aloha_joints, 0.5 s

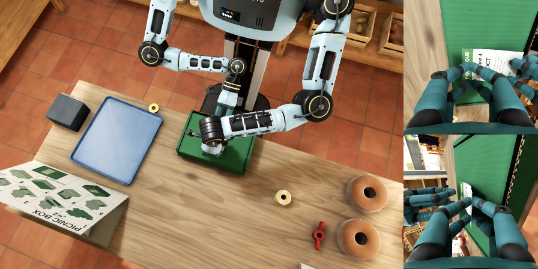R joints 37 16 -98 114 -23 -100 -87, 376 21 968, 84 1 -54, -54 -3 -84, 0, tips 18 -4 130, 19 7 131, -19 6 130, -19 -6 130. L joints 58 14 -70 80 62 -98 61, 465 28 976, -9 1 -100, -100 -3 9, 0, tips 18 4 131, 19 -7 131, -19 -4 131, -19 7 131. Torso joints 831. Base. Camera 762 126 1960, -31 -15 -94, -35 94 -3
[1.021, 0.244, -1.221, 1.401, 1.089, -1.707, 1.073, 0.00, 0.018, 0.004, 0.131, 0.019, -0.007, 0.131, -0.019, -0.004, 0.131, -0.019, 0.007, 0.131, 0.646, 0.273, -1.716, 1.982, -0.401, -1.740, -1.525, 0.00, 0.018, -0.004, 0.130, 0.019, 0.007, 0.131, -0.019, 0.006, 0.130, -0.019, -0.006, 0.130, 0.831, 0.000, 0.000, 0.000]

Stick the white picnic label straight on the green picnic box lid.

[0.987, 0.231, -1.243, 1.358, 1.054, -1.649, 1.053, 0.00, 0.018, -0.007, 0.126, 0.019, 0.010, 0.122, -0.019, 0.011, 0.123, -0.019, -0.009, 0.123, 0.644, 0.276, -1.701, 1.988, -0.374, -1.735, -1.533, 0.00, 0.018, 0.006, 0.126, 0.019, -0.010, 0.122, -0.019, -0.007, 0.123, -0.019, 0.005, 0.125, 0.831, 0.000, 0.000, 0.000]
